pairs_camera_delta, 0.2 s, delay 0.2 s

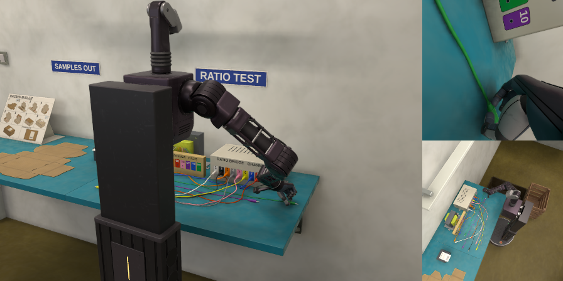R 333 265 1582, 50 87 5, 41 -28 87, 4, tips 15 27 90, 15 51 92, 5 36 62, -8 34 55, -18 33 50. Base. Camera 724, 0 -95 -30

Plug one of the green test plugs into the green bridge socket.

position x=-1 y=+5 z=-2 rotation rx=-0.4 ry=-0.1 rz=+0.2 grip=-4 thumb thumb_x=+0 thumb_y=+8 thumb_z=-4 index index_x=+1 index_y=-10 index_z=-6 middle middle_x=+0 middle_y=+0 middle_z=-3 ring ring_x=+0 ring_y=+0 ring_z=-2 little little_x=+0 little_y=+0 little_z=-1 | base forward=+0 left=+0 turn_left=+0.0
